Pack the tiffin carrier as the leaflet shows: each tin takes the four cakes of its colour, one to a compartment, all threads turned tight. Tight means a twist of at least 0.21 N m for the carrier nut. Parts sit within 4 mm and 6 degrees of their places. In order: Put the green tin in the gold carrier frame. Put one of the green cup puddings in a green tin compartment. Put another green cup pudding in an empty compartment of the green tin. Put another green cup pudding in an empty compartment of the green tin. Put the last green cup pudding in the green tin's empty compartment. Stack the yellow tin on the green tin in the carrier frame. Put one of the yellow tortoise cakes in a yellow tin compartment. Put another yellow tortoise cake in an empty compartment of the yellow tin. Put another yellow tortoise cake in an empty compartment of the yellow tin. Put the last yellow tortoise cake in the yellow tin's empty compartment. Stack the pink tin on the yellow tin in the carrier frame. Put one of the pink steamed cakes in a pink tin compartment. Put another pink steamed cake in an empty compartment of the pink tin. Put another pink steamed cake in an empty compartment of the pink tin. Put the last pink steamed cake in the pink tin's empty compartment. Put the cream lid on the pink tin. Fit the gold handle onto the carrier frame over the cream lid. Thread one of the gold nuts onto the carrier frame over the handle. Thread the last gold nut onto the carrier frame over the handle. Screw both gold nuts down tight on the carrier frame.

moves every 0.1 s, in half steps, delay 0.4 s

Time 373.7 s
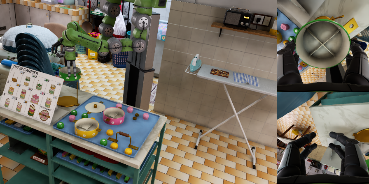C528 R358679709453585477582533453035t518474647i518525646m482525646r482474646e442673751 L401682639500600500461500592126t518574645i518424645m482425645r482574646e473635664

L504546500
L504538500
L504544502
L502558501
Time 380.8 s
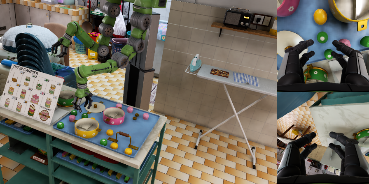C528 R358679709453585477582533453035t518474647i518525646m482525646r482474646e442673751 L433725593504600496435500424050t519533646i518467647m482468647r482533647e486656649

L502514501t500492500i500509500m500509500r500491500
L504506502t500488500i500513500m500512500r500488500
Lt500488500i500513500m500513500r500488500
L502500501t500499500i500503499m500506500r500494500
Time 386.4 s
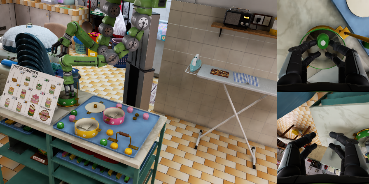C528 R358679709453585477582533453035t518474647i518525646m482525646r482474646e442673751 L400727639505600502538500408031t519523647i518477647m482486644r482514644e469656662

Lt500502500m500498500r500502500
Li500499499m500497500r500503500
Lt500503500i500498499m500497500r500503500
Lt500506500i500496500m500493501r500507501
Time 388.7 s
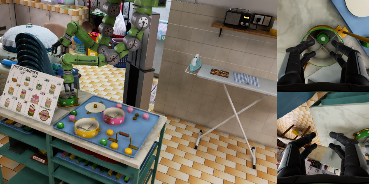C528 R358679709453585477582533453035t518474647i518525646m482525646r482474646e442673751 L400720638504600502538500408044t519531646i518470647m482470646r482530646e470655663

L546440415499530502500
L558476394498538504500
L563508388498540505500
L559528391499540506500
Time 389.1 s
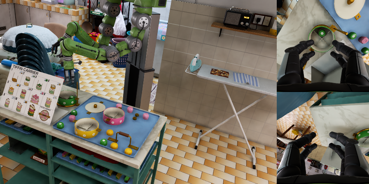C528 R358679709453585477582533453035t518474647i518525646m482525646r482474646e442673751 L401694636503600501536500407048t519532646i518468647m482469647r482531647e470648662

L555554400499536506500
L547574414498532505500
L533596440498522504500
L518608469498512504500
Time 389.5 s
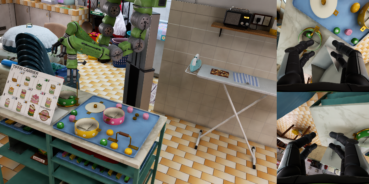C528 R358679709453585477582533453035t518474647i518525646m482525646r482474646e442673751 L411687615499600500511500401048t519532646i518468647m482468647r482532647e476645654

L509602489
L503584499
L501558503
L500540504
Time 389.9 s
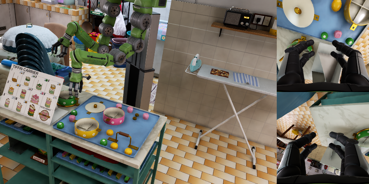C528 R358679708453585477582533453035t518474647i518525646m482525646r482474646e442673751 L421703597496600502488501401048t519532646i518468647m482468647r482532647e481650648

L500520504
L501510503
hold
hold
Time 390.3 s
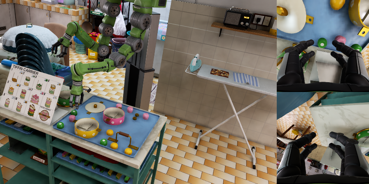C528 R358679709453585477582533453035t518474647i518525646m482525646r482474646e442673751 L422721595495600502486501401048t519532646i518468647m482468647r482532647e482655647

hold
hold
hold
hold
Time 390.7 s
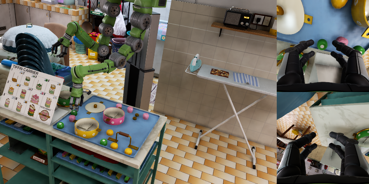C528 R358679709453585477582533453035t518474647i518525646m482525646r482474646e442673751 L422724595495600501486500401048t519532646i518468647m482468647r482532647e482655647

L501500503
hold
L501498503
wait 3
L501508503
L501520503
L503536503
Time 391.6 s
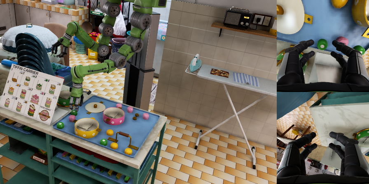C528 R358679709453585477582533453035t518474647i518525646m482525646r482474646e442673751 L422724596495600501486500401048t519532646i518468647m482468647r482532647e482656648

L503544503500502500500
L503540503
L501528503t500497500i500503500m500503500r500497500
L502514501t500492500i500508500m500509500r500491500
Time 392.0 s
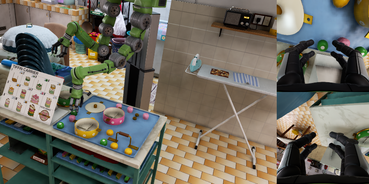C528 R358679709453585477582533453035t518474647i518525646m482525646r482474646e442673751 L422727596495600501486500401048t519532646i518468647m482468647r482532647e482656647

L502506501t500488500i500512500m500512500r500488500
Lt500488500i500512500m500512500r500488500
Lt500494500i500505500m500502499r500498499
Lt500500499i500502498m500507497r500493497
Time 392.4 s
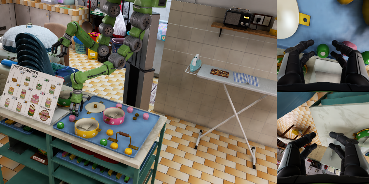C528 R358679708453585477582533453035t518474647i518525646m482525646r482474646e442673751 L422735596495600501485500401045t519530647i518470647m482469647r482530647e481657647

Lt500501499i500502498m500509497r500491497
L502500501
hold
Lr500492498
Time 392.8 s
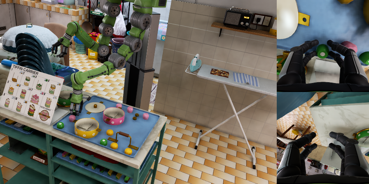C528 R358679709453585477582533453035t518474647i518525646m482525646r482474646e442673751 L422736596495600501485500401022t519518646i518481647m482474647r482526647e481657647

hold
Lm500508498
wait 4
L502486501498498499500
L504470500
L510442498500492500500
L519418495500482500500
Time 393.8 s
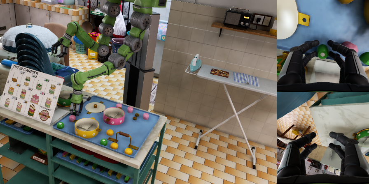C528 R358679709453585477582533453035t518474647i518525646m482525646r482474646e442673751 L422736596495600501485500401021t519519646i518482645m482476646r482524646e481657647

L535402491500466500500
L548394486500452500500e523482503
L556392483503444499500
L558392482503442499500
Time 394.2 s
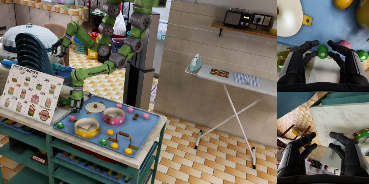C528 R358679708453585477582533453035t518474647i518525646m482525646r482474646e442673751 L423727595495600500490499401021t519519646i518483645m482476646r482524646e482657648

L559392480501440498500
L559394480501440498500
L559392480503440499500
L556394481503440499500e510436487
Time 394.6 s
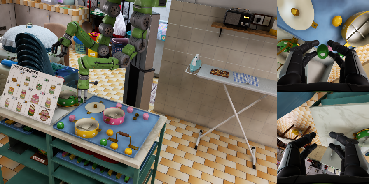C528 R358679709453585477582533453035t518474647i518525646m482525646r482474646e442672751 L433705592494600498525499403021t519519646i518483645m482476646r482524646e488654650

L551402483501446498500e512422492
L548416486502454496500e511424494
L535440491503466499500e509440495
L522462494503478499500e505458498
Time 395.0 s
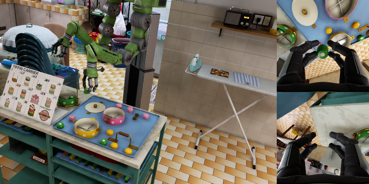C528 R358679708453585477582533453035t518474647i518525646m482525646r482474646e442672751 L445683588495600496563500423021t519519646i518483645m482476646r482523646e492648649

L510482498501490498500
hold
hold
hold
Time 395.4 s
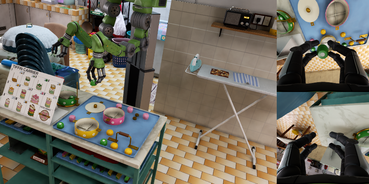C528 R358679709453585477582533453035t518474647i518525646m482525646r482474646e442672751 L454668585497600496583501445021t519519646i518483645m482476646r482523646e495634648

hold
hold
B500500498
B499500495
B499501492
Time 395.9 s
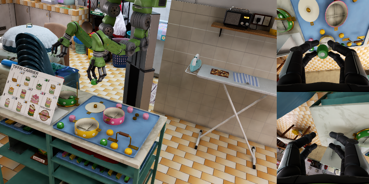C528 R358679708453585477582533453035t518474647i518525646m482525646r482474646e442672751 L454666585498600496585500447021t519519646i518483645m482476646r482523646e495632648

B499501489
B499501487
B499501486
B499501485
B498501484
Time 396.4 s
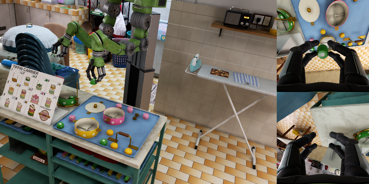C528 R358679710453585478581533452035t518474647i518525646m482525646r482474646e443672752 L453666586498600496584500446021t519519646i518483645m482476646r482523646e494632648

B498501483
B498501483
B498501483
B498502484
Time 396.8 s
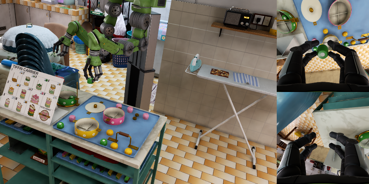C528 R358679716452585480579533448035t518474647i518525646m482525646r482474646e444672754 L447666588497600496582500442021t519519646i518483645m482476646r482523646e492632648

B499502486
B499501488
B499500489
B499500491
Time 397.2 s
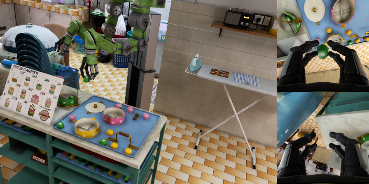C528 R359679724451585482577533445035t518474647i518525646m482525646r482474646e447672757 L441666591497600496579500438021t519519646i518483645m482476646r482523646e489632649

L503496503 B500501494
hold
B500500499
B499500498
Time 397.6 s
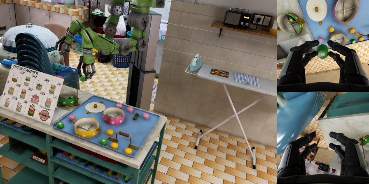C528 R359679729450585484574533442035t518474647i518525646m482525646r482474646e448672759 L437667593497600496576500435021t519519646i518483645m482476646r482523646e486632650

B499500495
B499501492
B499501489
B499501487
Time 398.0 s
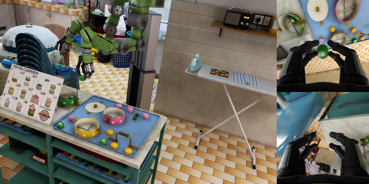C528 R359679731450585485574533441035t518474647i518525646m482525646r482474646e449672759 L435666594497600496576500435021t519519646i518483645m482476646r482523646e485632650

B499501486
B498501485
B498501483
B498501483
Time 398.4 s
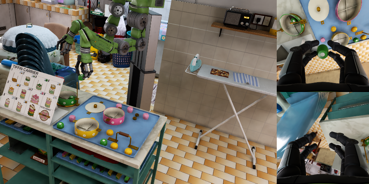C528 R360679734450585486572533439035t518474647i518525646m482525646r482474646e450672761 L433666595497600496574500433021t519519646i518483645m482476646r482523646e484632650

B499501483
B499501484
B498501484
B498501486
